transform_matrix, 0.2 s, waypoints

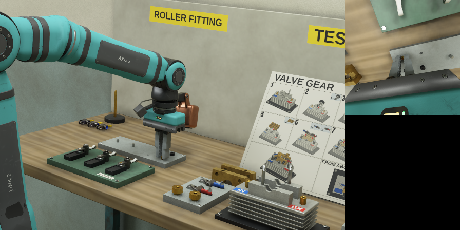R 511 53 31, 0 0 -100, -22 98 0, 10. Camera -470 -1083 551, 64 72 -26, 76 -65 6
matrix: -0.975 -0.222 0.003 0.511 -0.222 0.975 -0.003 0.053 -0.002 -0.004 -1.000 0.031; gripper: 0.010

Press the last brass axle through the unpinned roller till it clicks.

matrix: -0.975 -0.221 0.003 0.511 -0.221 0.975 -0.003 0.053 -0.003 -0.003 -1.000 0.031; gripper: 0.000
